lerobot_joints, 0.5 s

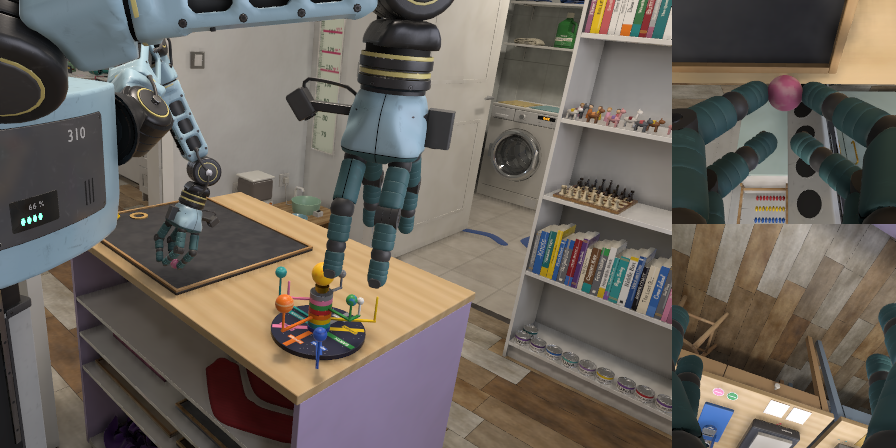R joints 128 3 -125 42 -43 100 121, 563 -92 1217, 0 0 -100, 0 100 0, 112, tips 19 -66 131, 19 66 131, -19 66 131, -19 -66 131. L joints 46 137 -117 122 -65 46 -70, -6 448 851, -18 -37 -91, 90 -44 0, 18, tips 18 18 130, 19 -17 130, -19 -12 129, -19 12 129. Torso joints 723. Base. Camera 648 -544 1400, -24 90 -35, 95 29 9
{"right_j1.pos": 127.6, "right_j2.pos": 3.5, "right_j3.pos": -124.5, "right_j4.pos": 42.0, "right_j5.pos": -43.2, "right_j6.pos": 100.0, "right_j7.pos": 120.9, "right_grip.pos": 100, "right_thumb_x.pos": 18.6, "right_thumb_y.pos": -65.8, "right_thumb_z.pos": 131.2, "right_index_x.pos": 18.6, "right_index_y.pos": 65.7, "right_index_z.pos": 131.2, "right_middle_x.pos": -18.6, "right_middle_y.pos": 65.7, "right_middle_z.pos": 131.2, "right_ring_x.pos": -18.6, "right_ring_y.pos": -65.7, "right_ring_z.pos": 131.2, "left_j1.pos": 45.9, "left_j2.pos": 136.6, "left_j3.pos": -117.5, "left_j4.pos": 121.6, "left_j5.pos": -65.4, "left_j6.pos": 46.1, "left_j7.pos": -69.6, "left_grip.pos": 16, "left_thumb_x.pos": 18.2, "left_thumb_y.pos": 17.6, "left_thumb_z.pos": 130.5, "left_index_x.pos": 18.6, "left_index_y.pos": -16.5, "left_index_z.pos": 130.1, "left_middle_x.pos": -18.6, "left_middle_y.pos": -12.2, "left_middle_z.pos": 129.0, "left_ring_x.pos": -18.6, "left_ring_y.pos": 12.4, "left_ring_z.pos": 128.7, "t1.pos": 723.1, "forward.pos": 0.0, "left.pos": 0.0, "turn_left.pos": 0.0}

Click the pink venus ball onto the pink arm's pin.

{"right_j1.pos": 127.5, "right_j2.pos": 3.4, "right_j3.pos": -124.6, "right_j4.pos": 41.8, "right_j5.pos": -43.2, "right_j6.pos": 100.0, "right_j7.pos": 120.8, "right_grip.pos": 100, "right_thumb_x.pos": 18.6, "right_thumb_y.pos": -65.8, "right_thumb_z.pos": 131.2, "right_index_x.pos": 18.6, "right_index_y.pos": 65.7, "right_index_z.pos": 131.2, "right_middle_x.pos": -18.6, "right_middle_y.pos": 65.7, "right_middle_z.pos": 131.2, "right_ring_x.pos": -18.6, "right_ring_y.pos": -65.7, "right_ring_z.pos": 131.2, "left_j1.pos": 44.7, "left_j2.pos": 135.8, "left_j3.pos": -112.2, "left_j4.pos": 122.6, "left_j5.pos": -66.8, "left_j6.pos": 48.1, "left_j7.pos": -68.8, "left_grip.pos": 2, "left_thumb_x.pos": 18.2, "left_thumb_y.pos": 14.4, "left_thumb_z.pos": 129.4, "left_index_x.pos": 18.6, "left_index_y.pos": -12.1, "left_index_z.pos": 129.1, "left_middle_x.pos": -18.6, "left_middle_y.pos": -11.8, "left_middle_z.pos": 129.7, "left_ring_x.pos": -18.6, "left_ring_y.pos": 11.9, "left_ring_z.pos": 129.4, "t1.pos": 723.1, "forward.pos": -0.1, "left.pos": 0.0, "turn_left.pos": 0.0}
